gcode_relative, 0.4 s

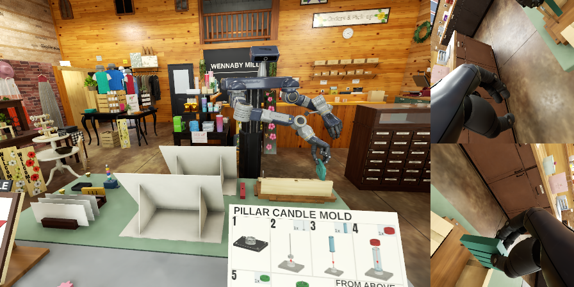R 585 44 1020, 37 -19 -91, 42 91 -1, 10, tips 16 32 124, 24 58 125, 6 56 125, -11 43 56, -22 42 51. L 439 271 1098, 10 32 -94, -95 30 0, 24, tips 15 -27 124, 24 -66 125, 6 -66 125, -10 -40 66, -21 -39 60. Base. Camera 1339 -761 1446, -91 28 -30, 31 95 -3

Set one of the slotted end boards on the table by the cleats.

T1 G91 G1 X-0.1 Y0.2 Z3.0 A0.0 B0.0 C0.0 S0.0
T1 M100 (thumb) -1.3 0.0 0.0
T2 G91 G1 X0.0 Y0.0 Z0.0 A0.0 B0.0 C0.0 S24.5
